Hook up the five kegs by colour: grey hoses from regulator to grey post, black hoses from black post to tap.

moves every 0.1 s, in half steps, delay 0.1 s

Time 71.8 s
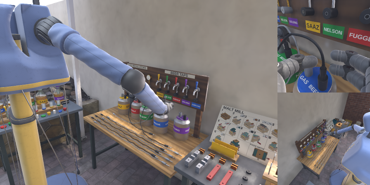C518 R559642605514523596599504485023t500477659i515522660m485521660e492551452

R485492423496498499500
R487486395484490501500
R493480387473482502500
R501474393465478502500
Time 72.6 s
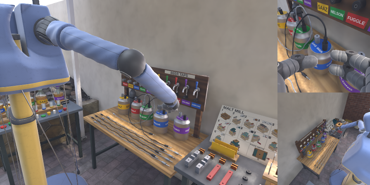C518 R558637569497551586600502502023t500477659i515522660m485521660e491524433

R508496422455472495500
R510512428453470491500
R514528435450468488500
R514542443450468486500
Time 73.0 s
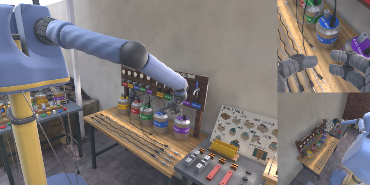C518 R560638551485576563598501522023t500477659i515522660m485521660e494517435

R518558449449468484500
R518572457451468481500e542508592
R519584465453468476500e541516594
R521592466455470474500e534526592
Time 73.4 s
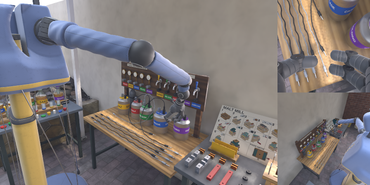C518 R564651538485594530590501544023t500477659i515522660m485521660e502517450

R520600469456470471500e527536590
R520604471459470468500e522546585
R517608474464474471500e511556578
R512612478471478473500e506564575
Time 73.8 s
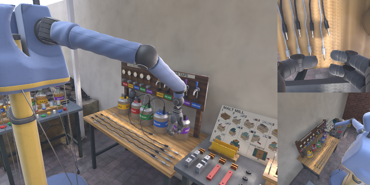C518 R570674530501600498577500563023t500477659i515522660m485521660e508523467

R506596486482486482500
R501572496
R498540499498498494500
R496510499499498496500
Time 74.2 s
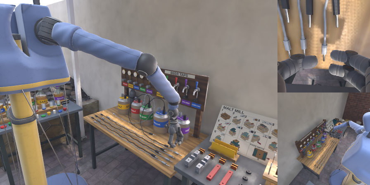C518 R573695527514598485570501571023t500477659i515522660m485521660e508535479

hold
hold
hold
hold
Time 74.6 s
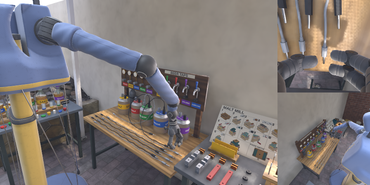C518 R573697527515598485570500572023t500477659i515522660m485521660e508536479

R500498500
hold
hold
hold
R496522501
